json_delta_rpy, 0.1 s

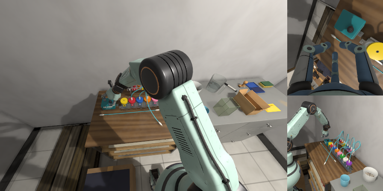R 506 410 972, 12 55 -82, 1 -83 -56, 27, tips 0 -22 147, 19 11 147, -19 10 147. Base. Head -6 50. Camera 47 202 1552, 64 -7 -77, -11 -99 0

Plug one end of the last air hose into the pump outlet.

{"arm": {"position": {"x": -5.0, "y": 7.9, "z": -16.6}, "rotation": {"roll": 2.2, "pitch": 0.7, "yaw": -1.9}}}
